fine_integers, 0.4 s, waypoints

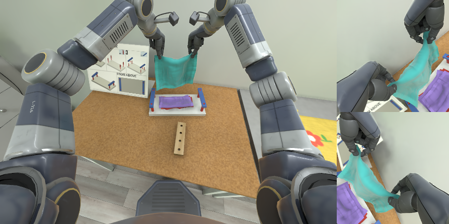R 677 -121 1108, -1 1 -100, 90 43 0, 0, tips 16 47 123, 16 63 125, 7 45 63, -10 43 56, -22 42 51. L 662 41 1107, -1 0 -100, -96 28 1, 0, tips 14 -49 122, 15 -64 125, 7 -45 62, -10 -43 56, -22 -42 50. Base. Head 0 52. Camera 111 -1 1373, 62 0 -79, 0 -100 0
67670,-12106,110759,-16736,-26504,-27,0,1591,4659,12270,1573,6338,12460,682,4459,6304,-996,4315,5575,-2183,4174,5102,66156,4106,110734,18815,-25043,-113,0,1447,-4874,12176,1549,-6434,12474,666,-4512,6238,-1010,-4334,5571,-2193,-4200,5047,0,0,0,10,9012

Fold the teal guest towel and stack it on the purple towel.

69185,-13219,110735,-16900,-26526,24,0,1623,5088,12123,1613,5789,12276,681,4464,6301,-1010,4285,5564,-2145,4163,5124,67874,3055,110749,18883,-25099,23,0,1573,-5129,12069,1585,-5912,12376,666,-4491,6308,-1018,-4293,5580,-2143,-4169,5066,5,13,-2,11,9009
